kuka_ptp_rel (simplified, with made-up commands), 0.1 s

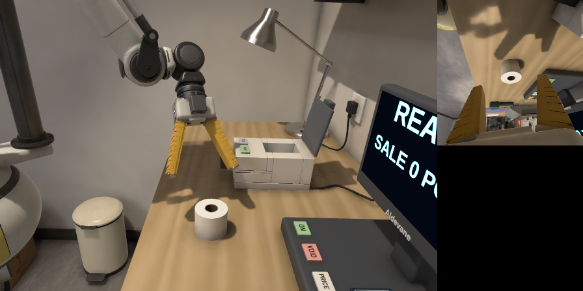R joints -70 36 146 -37 94 92, 342 411 109, 54 -27 -80, 41 91 -3, 111. Torso joints 204. Camera 738 43 417, -63 66 -41, 71 70 3

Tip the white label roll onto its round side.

PTP_REL {A1 -0.32, A2 2.29, A3 1.44, A4 -2.15, A5 1.09, A6 1.12}
